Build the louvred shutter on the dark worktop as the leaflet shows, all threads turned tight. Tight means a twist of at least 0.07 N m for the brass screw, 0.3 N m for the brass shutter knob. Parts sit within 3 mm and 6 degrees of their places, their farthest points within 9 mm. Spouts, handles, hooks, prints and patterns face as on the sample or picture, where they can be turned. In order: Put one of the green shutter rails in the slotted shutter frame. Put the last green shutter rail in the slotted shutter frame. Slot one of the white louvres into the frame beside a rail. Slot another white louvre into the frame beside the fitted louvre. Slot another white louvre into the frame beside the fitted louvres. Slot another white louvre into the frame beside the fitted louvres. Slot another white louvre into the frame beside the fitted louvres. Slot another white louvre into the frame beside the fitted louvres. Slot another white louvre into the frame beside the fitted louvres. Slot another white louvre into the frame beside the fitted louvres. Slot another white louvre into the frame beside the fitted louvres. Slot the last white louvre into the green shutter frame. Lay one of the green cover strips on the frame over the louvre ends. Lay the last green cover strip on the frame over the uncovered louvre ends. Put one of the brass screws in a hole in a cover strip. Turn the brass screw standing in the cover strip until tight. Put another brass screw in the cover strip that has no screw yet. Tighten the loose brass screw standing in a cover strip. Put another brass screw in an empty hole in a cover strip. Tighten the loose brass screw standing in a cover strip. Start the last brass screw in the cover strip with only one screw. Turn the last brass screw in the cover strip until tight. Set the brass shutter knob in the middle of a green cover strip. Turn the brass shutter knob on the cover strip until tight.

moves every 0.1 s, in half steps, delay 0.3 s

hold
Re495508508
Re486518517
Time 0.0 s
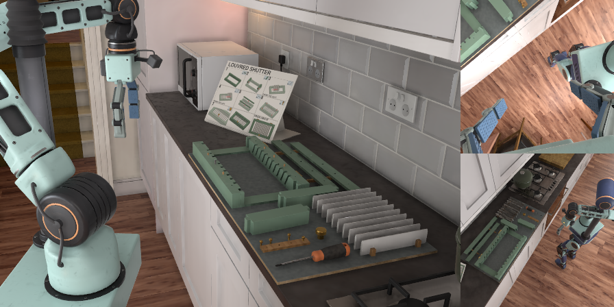C521 R436591542500600500496500400138e376534480

hold
hold
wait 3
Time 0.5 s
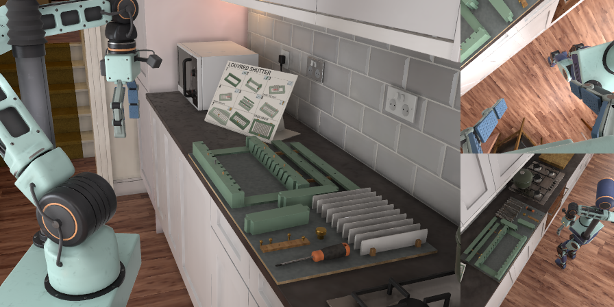C521 R436591543500600500496500400138e374536482

hold
B500502501
B501505502
B501508503
B502511504
B502513506
B502516507
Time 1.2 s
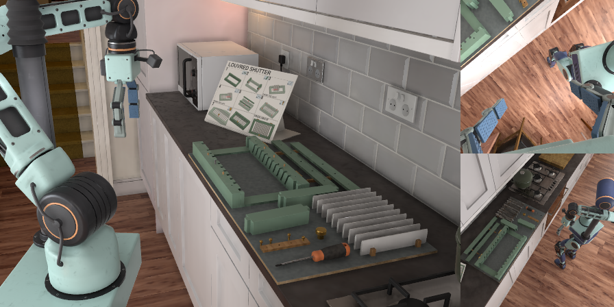C521 R436591544500600500497500400138e374536484

B502518508
B503521509
B503523510
B503525511
B504527511
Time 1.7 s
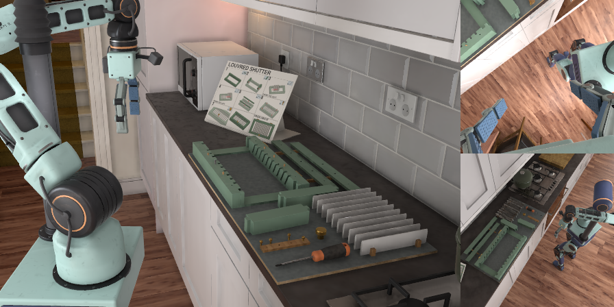C521 R435591554500600500500500400138e375536492

B504529512
B504531513
B504532514
B505534514
B505536515
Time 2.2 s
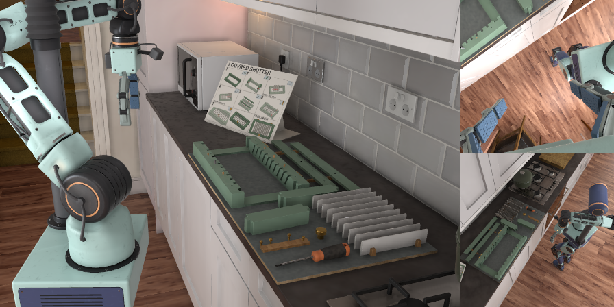C521 R434591568500600500504500400138e376536505

B505537516
B504538516
B504538516
B505538516
B506539517
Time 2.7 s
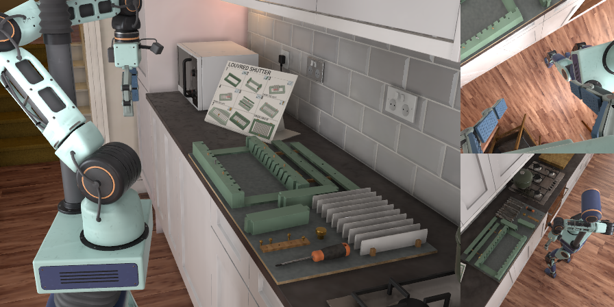C521 R430591588500600500509500400138e376536522

B505539517
B505540517
B505539516
B505539516
B505538516
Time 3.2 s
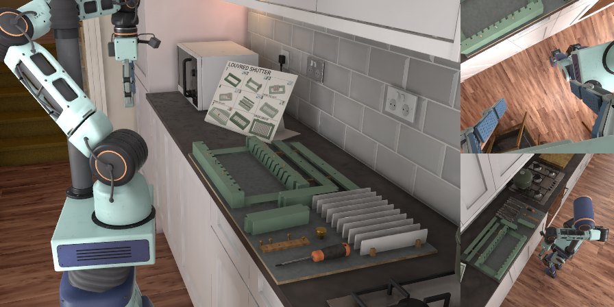C521 R425591609500600500516500401138e376536540

B505538517
B505537516
B504536515
B504535515
B504533514
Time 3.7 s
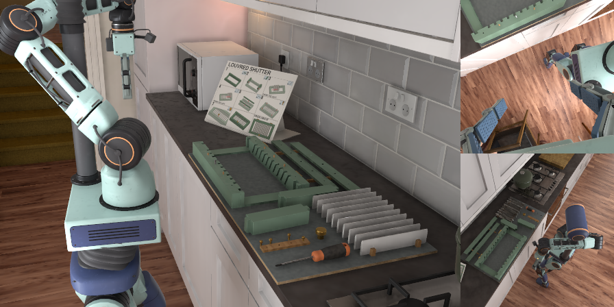C521 R419591630500600500522500402138e374536558

B505531513
B504530512
B504528512
B503525511
B503523510
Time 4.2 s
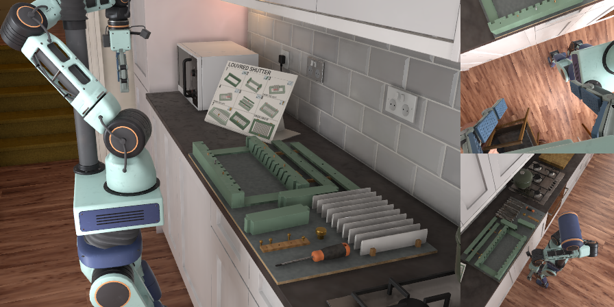C521 R412591648500600500527500404138e371536573

B503521509
B503519508
B502516507
B502514506
B502511505
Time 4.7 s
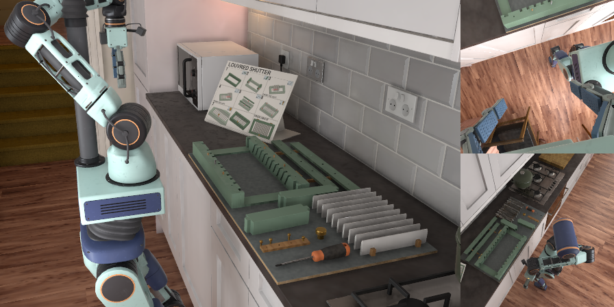C521 R407591660500600500531500405138e369536584

B501508503
B500506502
hold
hold
hold
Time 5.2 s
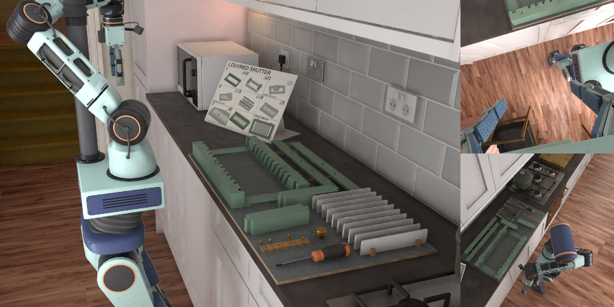C521 R404591667500600500533500405138e368536588

E498500
E481496
E452491
E422485
E408483
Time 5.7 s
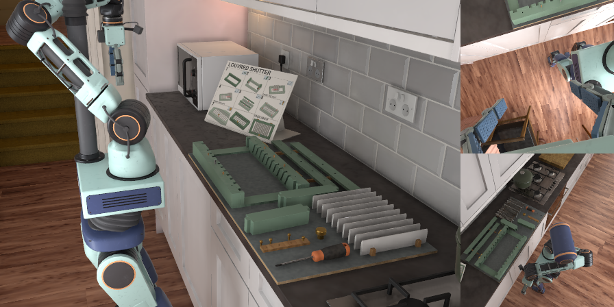C521 R404591667500600500533500405138e368536588

E415484
E442489
hold
hold
hold
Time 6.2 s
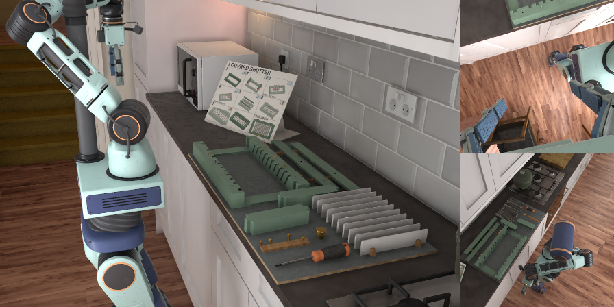C521 R404591667500600500533500405138e368536588

hold
hold
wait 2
Re489512508
Re477526518
Re473532522
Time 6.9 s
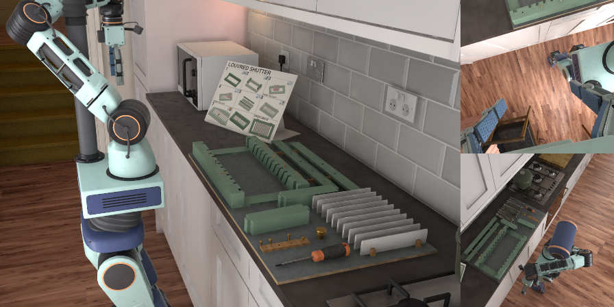C521 R404591667500600500533500405138e368536588

R504502497500500500460e478524516
R514506489500500500460e489510503
R529512474500500500460e497500492
R551520459500500500460e504496484
R570530444500498500460e503496486
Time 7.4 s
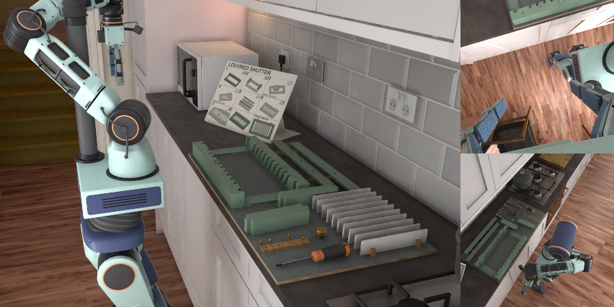C521 R405592666500600500533500406133e362542592

R586536429500498500460e485520512
R575532437498500499472e474536534
R539518468e484524528
Re495510511
hold
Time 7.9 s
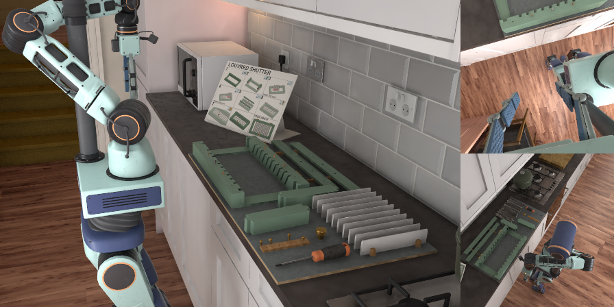C521 R422599652499600501533501406072e360545592

hold
R500500500500500500500
R500500500
R496498500501498498500
R487494500500494496500
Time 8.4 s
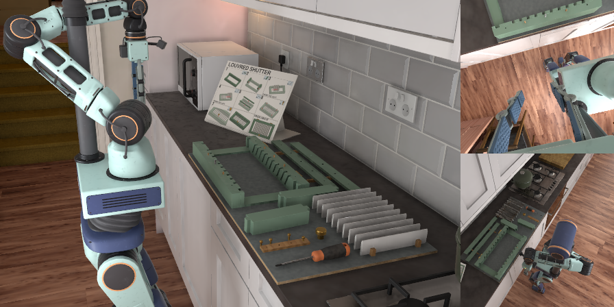C521 R425600650500600500533500406066e360546594

R469490500501486494500
R449484499501478489500
R432476497504470484500e468540439
R416468493505464482500e470542422
R409464489506460480500e493520395
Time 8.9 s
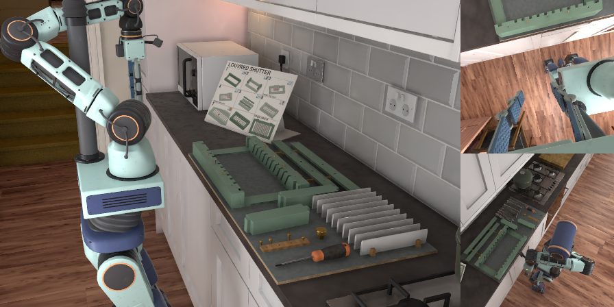C521 R420599650504600501540499409066e357549587

R408460482509460482500e508512387
R410456474513460484500e525504382
R411454468514460485500e529508391
R414448462515460488500e537506398
R418444458516460490500e549500401
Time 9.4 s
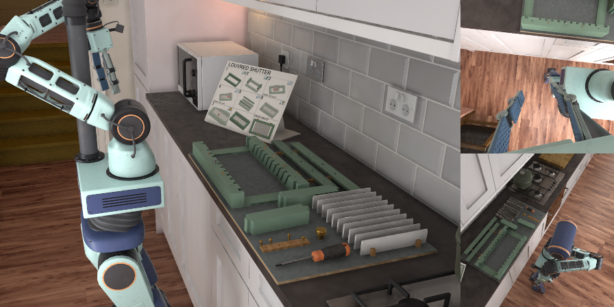C521 R394588645521597514572494431066e355556560

R423440449519458494500
R429436441520460497500e556508412
R435432435521460498500e574498412
R446428430521462502500e577498420
R460424425521462507500e571506431
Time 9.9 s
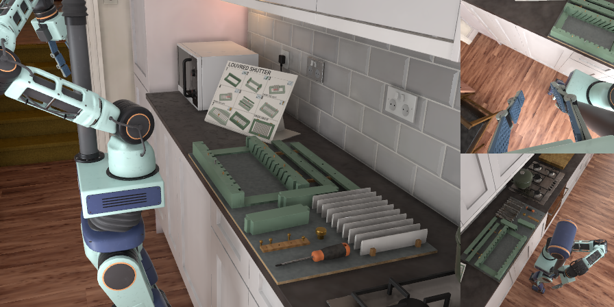C521 R374574634521591536591496459066e368558533

R470424422522462509500
R484422418521464511500
R499420414521466511500
R512422416520466513500
R524426418520468515500
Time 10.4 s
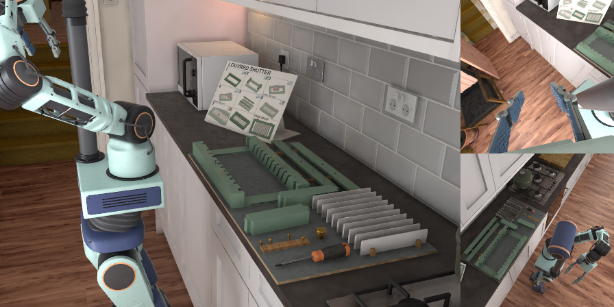C521 R362551610496579561600506498066e389560514

R539428419519470516500
R553434424518472518500
R567444435515476519500
R582456450511482517500
R594472465505490516500
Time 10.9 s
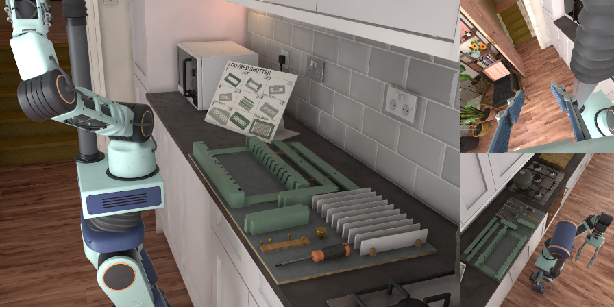C521 R370531588466563569594518530066e412564502

R604492486502498514500
R605514505496506512500
R603536524488516510500
R595550538484526505500
R588560547481532502500
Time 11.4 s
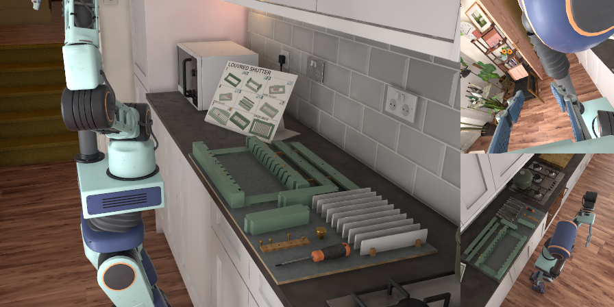C521 R394524580451553569587530539066e431569498

R581564553480538499500
R573564555479542496500e431490507
R566564556480546494500
R561562556481546493500
R563560553481546493500
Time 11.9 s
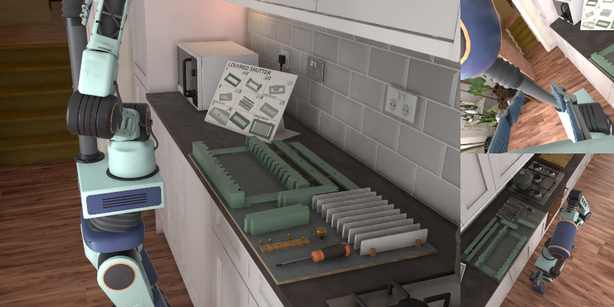C521 R418538591466562571592538511066e424569498

R562560550481546493500
R563562548481546493500
R564562542480544492500
R568562535478544491500
R572562530478542491500e450452549
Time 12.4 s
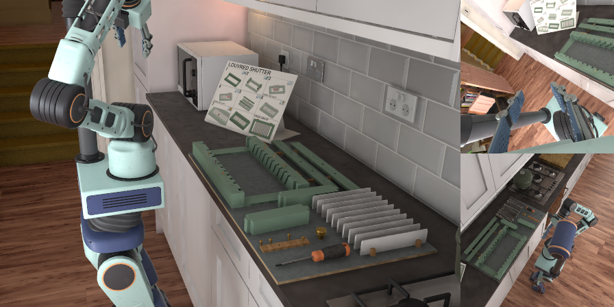C521 R435555606498575567589532468066e406563504

R576564523475542492500e458444555
R579566516474540493500
R580568510471538494500
R584570503469536495500
R589572494468534497500
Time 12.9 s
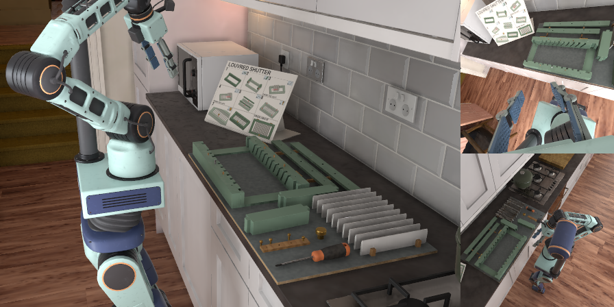C521 R455571614525586545571515431066e395548518

R591576486469532500500
R590576479470530501500
R590578470470526505500
R585576465475522510500
R585578461478518511500
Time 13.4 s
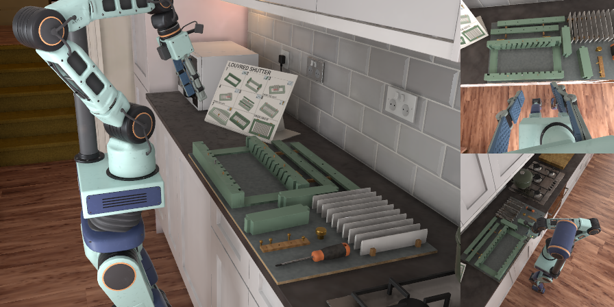C521 R481593613534594506544490411066e397526545

R581580456480514512500
R576580453482512513500
R575582451486510513500
R572582447490508515500
R569582441493506514500
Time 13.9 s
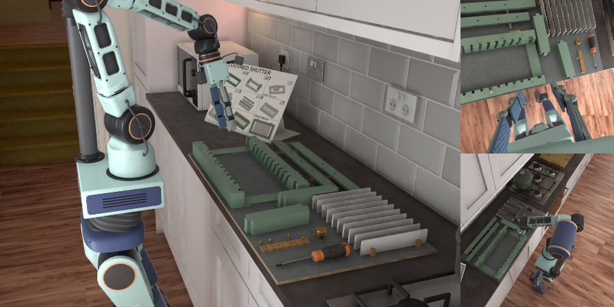C521 R501612604522596484533477409066e421512572

R566580437497502514500
R562578431503500515500
R560572423511500513500
R552560417518498509500
R543544412524494506500
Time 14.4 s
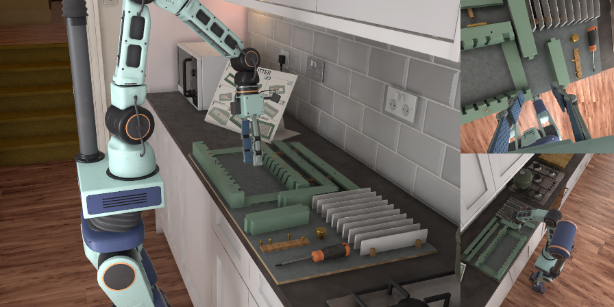C521 R520634589506597477533476409066e451514592

R533534418526494502500
R522526435521496499500
R512520459514496498500
R505516482
R501512494
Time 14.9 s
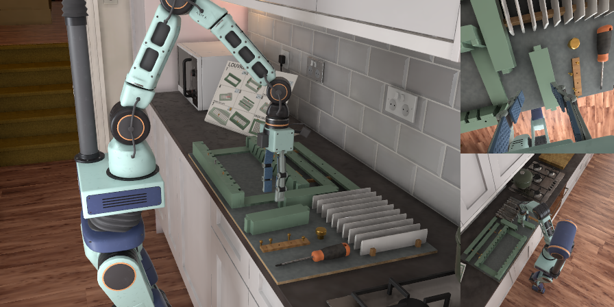C521 R533648566498600497537498407066e470520585

hold
hold
hold
R500504500501500498500
R500510500
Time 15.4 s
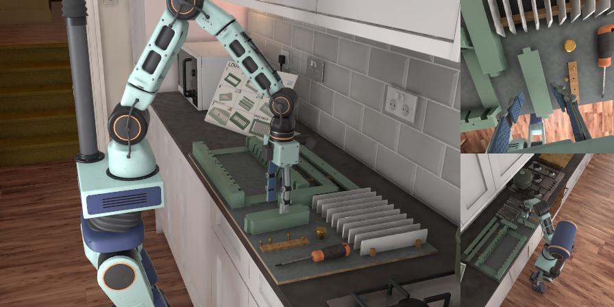C521 R534651564499600500538500408066e472521583

R500520500
R502528501
R502530501
R502530501
R502522501501502498500
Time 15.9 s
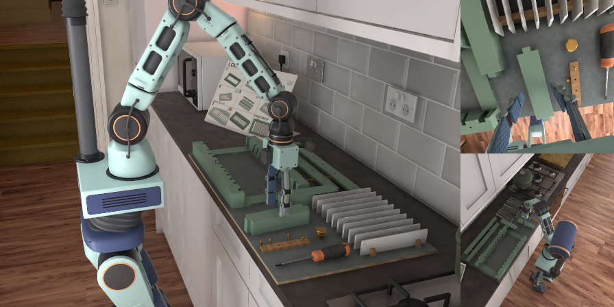C521 R534655564500600501538501408066e475523582

R502512501501502498460
R500506500500500500460
R500502500500500500460
R500500500500500500460
R500498500500500500490
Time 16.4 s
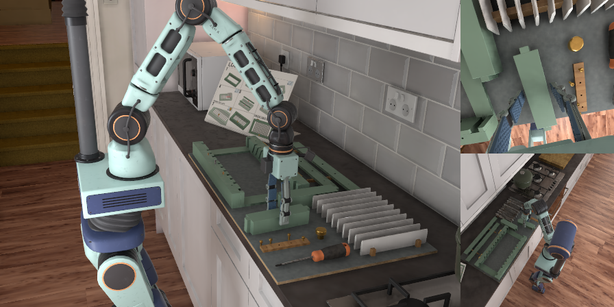C521 R534660564500600501538501407055e478525582

R500498500500500500490
R500498500500500500490
R500490500
R501476498
R500454500
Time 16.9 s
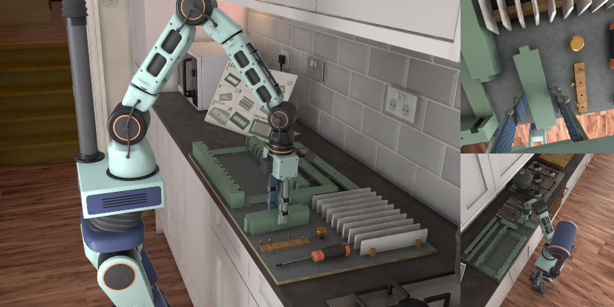C521 R534660564500600501538501407048e478525582

R498438504
R494430520
R490436537500500500500
R483454568
R475472593500502500500
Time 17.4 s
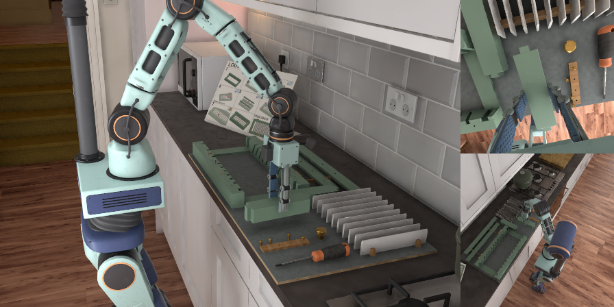C521 R534647566500600501538501407048e469520583

R471486613501502498500
R466494622
R466498627501502498500
R465498628
R466496627
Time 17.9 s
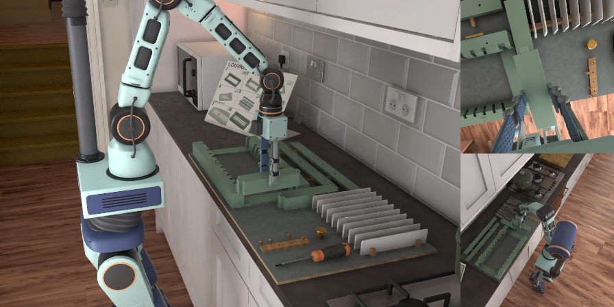C521 R526640591502600500537500407048e457515589

R466496627503502499500
R468496628
R468496628
R466498627501502498500
R466498627
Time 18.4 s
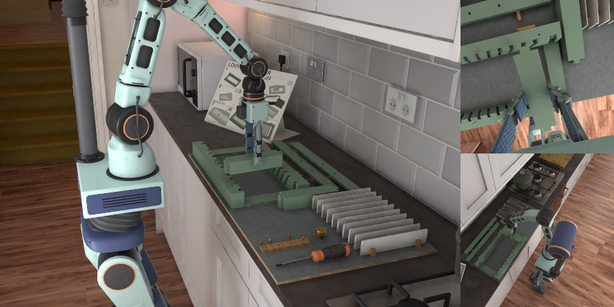C521 R517639627503600500535499406048e453515596

R466496627
R468496628503502499500e505518556
R468498628
R465498628504502497500
R467498625
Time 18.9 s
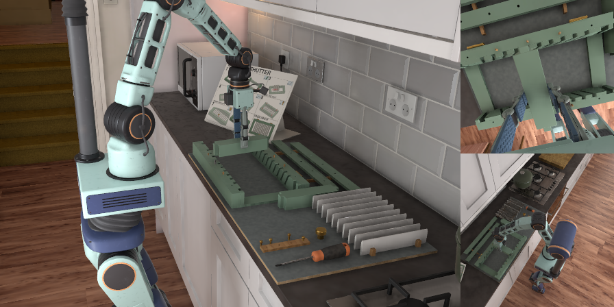C521 R507638662504600500533499406048e455518609

R468498623
R472504611501500498500
R476512591
R485518560
R493522535503502499500
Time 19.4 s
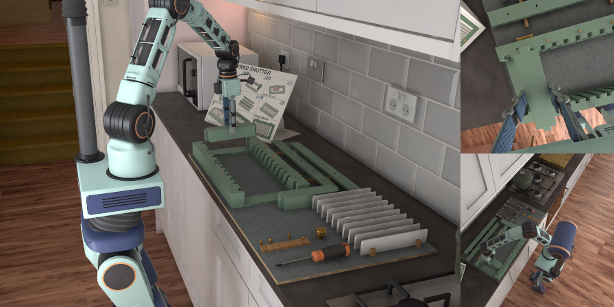C521 R498639695505600500532499405048e456527628

R500518513
R501512503
R501506498
hold
hold
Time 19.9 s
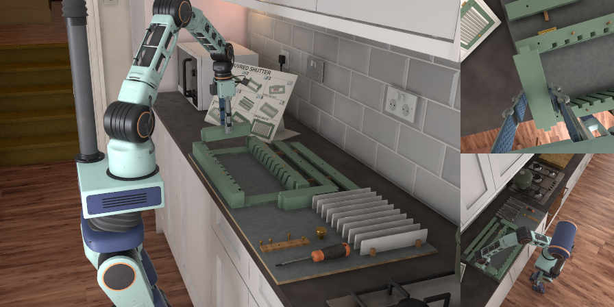C521 R496644705506600501531500405048e457532635

R500502500
R500508500502500501500
R499512502
R500512500
R498512499
R498510499499500502500
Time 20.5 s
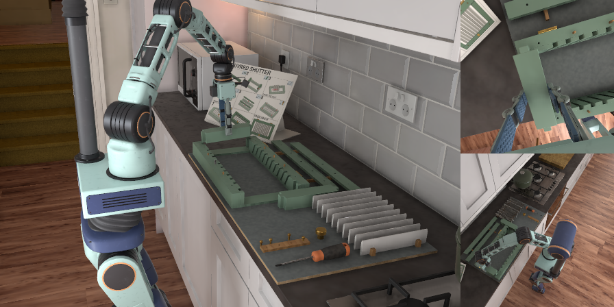C521 R496645705505600502531500405048e457533635

R501508498497500505500
R501510498496500507500
R500510500
R500512500499498502500
R500524500
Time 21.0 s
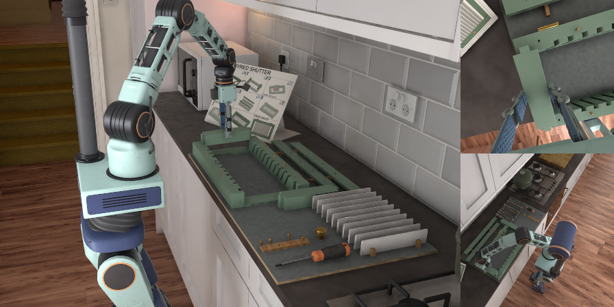C521 R496648705501600501531500405048e460535636

R501538498500500500500
R501546498
R501548498
R501546498
R501540498
